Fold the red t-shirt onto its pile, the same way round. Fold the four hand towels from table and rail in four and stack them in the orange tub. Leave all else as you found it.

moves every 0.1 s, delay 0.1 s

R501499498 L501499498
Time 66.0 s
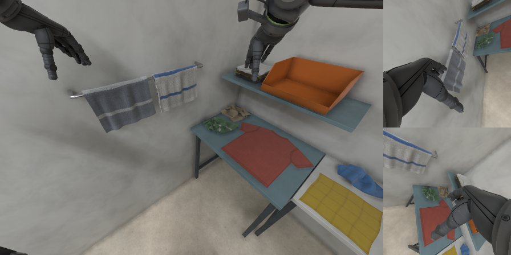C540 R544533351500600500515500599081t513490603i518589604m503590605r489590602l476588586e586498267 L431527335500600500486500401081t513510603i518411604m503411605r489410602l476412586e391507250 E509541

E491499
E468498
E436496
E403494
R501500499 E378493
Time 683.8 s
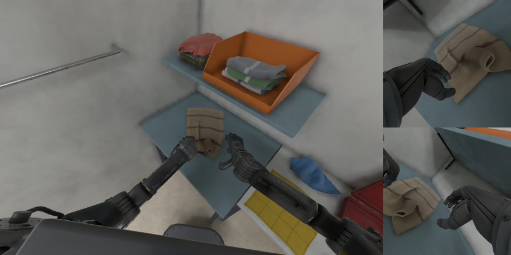C550 R544639339500589546500454589037t512515604i518564605m503564605r489565602l477566592e601609248 L502660349501599511494511401024t513479604i517443605m504442605r489443603l477443592e446624267 E507550

R501500521497504500500 L494471530508504499500t500504500i500496500m500496500r500496500l500495500e485486528
R501500525496504500500l500501500 L494473530506503499500m500497500r500497500
R500500529495504500500t500499500i500501500m500501500 L495475531504503499500t500503500i500497500m500497500l500497500
R500501531495504500500 L497477531503503500500m500498500r500498500
R499501529496503500500 L498480528
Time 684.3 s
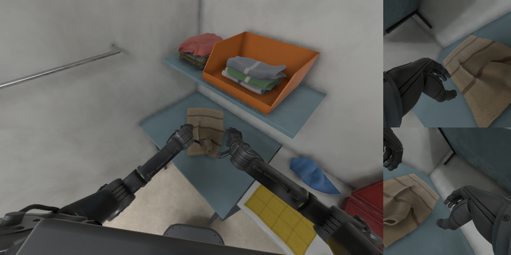C550 R545640348502591541505459591039t513514604i518565605m503565605r489565602l477567592e597610255 L500649361502598521489521403033t512483604i517438605m504438605r489437603l477436592e441619276 E507550

R499501524497502500500 L499485522502502500500m500499500
R499500515 L499490513
hold
hold
hold
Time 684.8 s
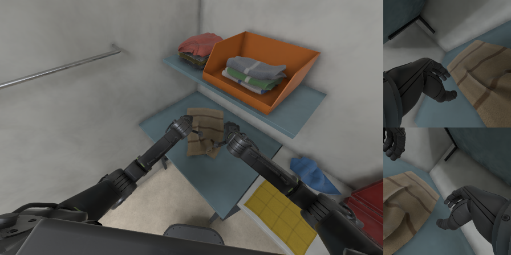C550 R545640357503593537508463592039t513513604i518565605m503565605r489565602l477567592e592609262 L499644369503597523486523404035t512484604i517437605m504436605r489436603l477435592e442616282 E507550

hold
hold
R500502499 L500502500
R500509499e501507502 L500509499e501508501
R500518499e501516502 L500518499e501517501
R500527499e500524501 L500527499e501525500
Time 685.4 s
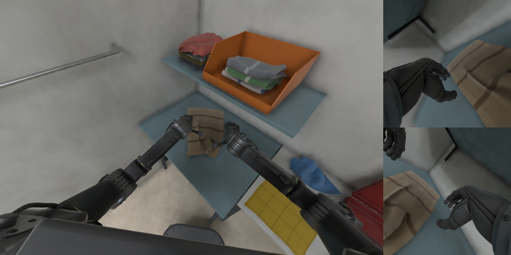C550 R545641357503593537508463592040t513513604i518565605m503565605r489565602l477567592e593609262 L499644370503597523486523404035t512484604i517437605m504436605r489436603l477435592e442616282 E507550

R499530499e499528501 L499531499e501528500
R499531499e498529500 L500531499e501529500
R499527499e499528501 L499527499e500528501
R500519499e501524502 L500519499e500524502
R500509499
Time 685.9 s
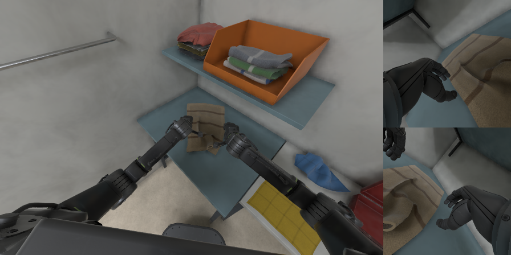C550 R545641357503593537508463592040t513513604i518565605m503565605r489565602l477567592e593609262 L499645369503597523486523404035t512484604i517437605m504436605r489436603l477435592e442616282 E507550

hold
hold
hold
hold
R500500505498501500500 L499499503499500500500t500501500i500499500
R499501512496501501500 L499499508498500500500m500499500r500499500l500499500
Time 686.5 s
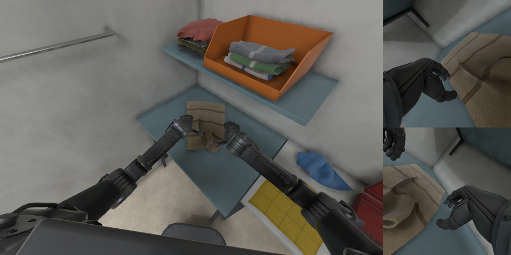C550 R545640357503593537508463593040t513513604i518565605m503565605r489565602l477567592e593609263 L499644370503597523486523404035t512484604i517437605m504436605r489436603l477435592e442615283 E507550

R499502522493502501500 L500500515497500500500
R500504529490503501500 L500500521495500500500t500502501i500499500r500498500l500498500
R500505534488503501500 L500501524494501501500m500499500
R501506535488503502500 L500501525494501501500i500499500m500499500
R501507534488503502500 L500501526494501501500i500499500
